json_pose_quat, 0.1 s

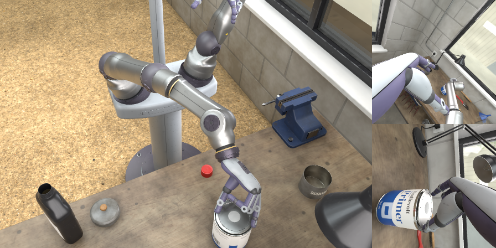R 814 -51 1036, 50 -47 -73, 76 64 11, 50, tips 13 1 138, 27 100 141, 5 33 92, -11 28 83. L 286 99 1315, 76 -56 -34, -56 -82 10, 106, tips 17 12 136, 28 -115 137, 6 -116 138, -18 -116 134. Camera 1165 -329 1881, -62 24 -75, 35 94 0
{"right": {"position": [0.814, -0.051, 1.036], "rotation": [0.353, 0.409, 0.834, -0.108], "gripper": 0.050, "thumb": [0.013, 0.001, 0.138], "index": [0.027, 0.100, 0.141], "middle": [0.005, 0.033, 0.092], "ring": [-0.011, 0.028, 0.083]}, "left": {"position": [0.286, 0.099, 1.315], "rotation": [0.207, 0.791, -0.214, 0.534], "gripper": 0.106, "thumb": [0.017, 0.012, 0.136], "index": [0.028, -0.115, 0.137], "middle": [0.006, -0.116, 0.138], "ring": [-0.018, -0.116, 0.134]}}

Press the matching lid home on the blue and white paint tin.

{"right": {"position": [0.814, -0.051, 1.032], "rotation": [0.350, 0.410, 0.835, -0.112], "gripper": 0.073, "thumb": [0.019, -0.014, 0.135], "index": [0.029, 0.118, 0.137], "middle": [0.005, 0.036, 0.099], "ring": [-0.011, 0.031, 0.088]}}
